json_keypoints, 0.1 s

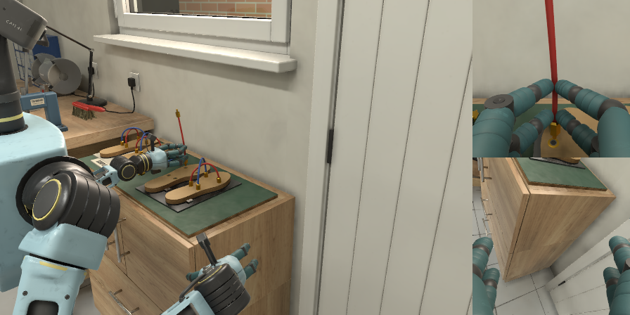R 340 -234 70, 56 68 -48, 83 -41 38, 112, tips 19 -66 131, 19 66 131, -19 66 131, -19 -66 131. L 631 328 100, 100 0 -1, 0 -100 -1, 0, tips 18 11 130, 19 -5 132, -19 -5 132, -19 13 132. Base. Camera -99 -772 599, 62 69 -37, 74 -67 -1
{"right": {"points": [272.5, -315.3, 127.6, 285.0, -206.6, 45.3, 394.0, -261.2, 95.2], "thumb": [18.6, -65.9, 131.1], "index": [18.6, 65.7, 131.2], "middle": [-18.6, 65.7, 131.2], "ring": [-18.6, -65.7, 131.2]}, "left": {"points": [511.0, 328.8, 101.3, 630.9, 318.1, 100.2, 631.0, 338.4, 100.4], "thumb": [18.2, 11.1, 130.3], "index": [18.6, -5.4, 131.9], "middle": [-18.6, -4.7, 132.1], "ring": [-18.6, 12.7, 131.7]}, "base": [0.0, 0.0, 0.000]}

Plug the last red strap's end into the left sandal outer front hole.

{"right": {"points": [272.5, -315.2, 127.6, 285.0, -206.5, 45.4, 394.0, -261.1, 95.2]}, "left": {"points": [511.0, 329.1, 92.8, 630.9, 318.6, 92.2, 631.0, 338.6, 92.4], "thumb": [18.4, -25.1, 102.9], "index": [18.6, 41.8, 78.4], "middle": [-18.6, 42.4, 78.4], "ring": [-18.6, -37.3, 81.1]}, "base": [0.0, 0.1, 0.000]}
